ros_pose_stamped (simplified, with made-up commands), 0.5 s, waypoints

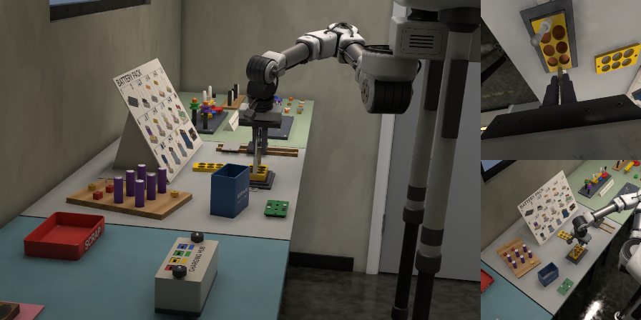R 551 -78 79, 0 -20 -98, 100 1 0, 9. Base. Camera 381 1662 548, 12 -95 -28, -99 -14 4
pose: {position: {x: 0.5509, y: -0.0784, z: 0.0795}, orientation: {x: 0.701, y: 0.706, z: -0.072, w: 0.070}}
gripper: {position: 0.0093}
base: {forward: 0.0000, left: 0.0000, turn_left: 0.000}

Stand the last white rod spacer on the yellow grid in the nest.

pose: {position: {x: 0.5516, y: -0.0785, z: 0.0756}, orientation: {x: 0.704, y: 0.703, z: -0.072, w: 0.070}}
gripper: {position: 0.0213}
base: {forward: -0.0002, left: 0.0001, turn_left: 0.000}
